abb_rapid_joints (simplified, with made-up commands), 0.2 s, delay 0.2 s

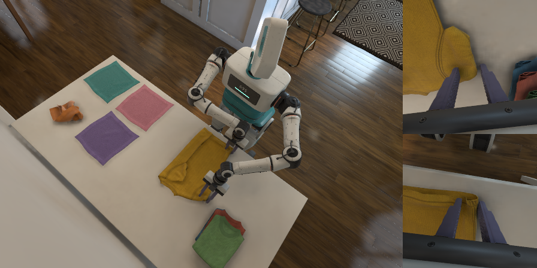R joints 85 -12 -92 89 -97 92 -84, 327 129 814, 5 -4 -100, -7 100 -4, 34. L joints 98 36 -112 82 -100 55 -123, 645 213 818, 43 -3 -90, -7 99 -7, 42. Torso joints 277. Base. Camera 970 332 2128, -40 -26 -88, -67 73 9
T_ROB_R: MoveAbsJ [85.3,-11.5,-91.5,88.5,-96.8,91.8,-84.0], v10, fine, tool0;
T_ROB_R: g_MoveTo 33.9;
T_ROB_L: MoveAbsJ [97.8,35.7,-111.9,81.8,-100.4,55.1,-122.8], v10, fine, tool0;
T_ROB_L: g_MoveTo 42.3;
Set_torso [277.5];
Set_base [0.0,0.0,0.0];

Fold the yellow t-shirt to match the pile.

T_ROB_R: MoveAbsJ [85.1,-11.0,-91.7,88.9,-96.8,91.5,-84.2], v20, fine, tool0;
T_ROB_R: g_MoveTo 23.9;
T_ROB_L: MoveAbsJ [97.4,34.8,-112.0,81.0,-100.4,55.3,-122.7], v30, fine, tool0;
T_ROB_L: g_MoveTo 30.4;
